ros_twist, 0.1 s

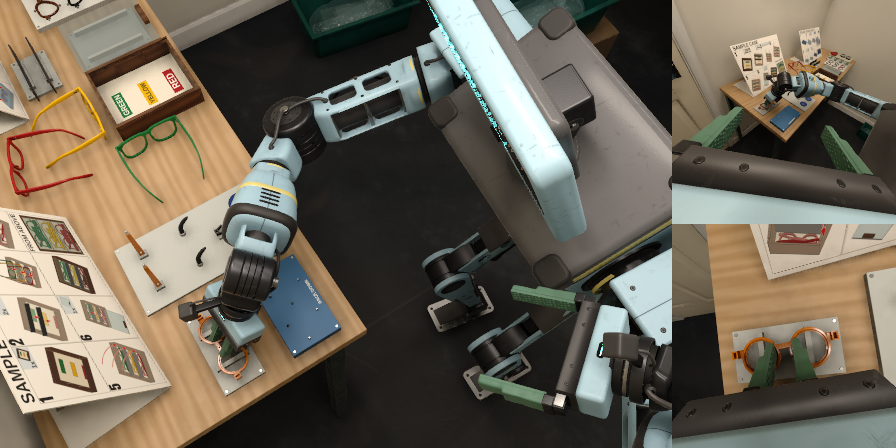R 666 -51 32, 43 8 -90, 19 -98 0, 23. L 337 213 399, 59 -68 -42, -77 -63 -6, 110. Base. Camera 592 323 1122, -17 -41 -90, -90 43 -2

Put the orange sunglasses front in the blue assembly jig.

right_twist: {linear: {x: 0.001, y: 0.000, z: 0.030}, angular: {x: 0.00, y: 0.00, z: 0.00}}
right_gripper: {position: 0.015}
left_twist: {linear: {x: 0.000, y: 0.000, z: 0.000}, angular: {x: 0.00, y: 0.00, z: 0.00}}
left_gripper: {position: 0.110}
cmd_vel: {linear: {x: 0.000, y: 0.000}, angular: {z: 0.00}}
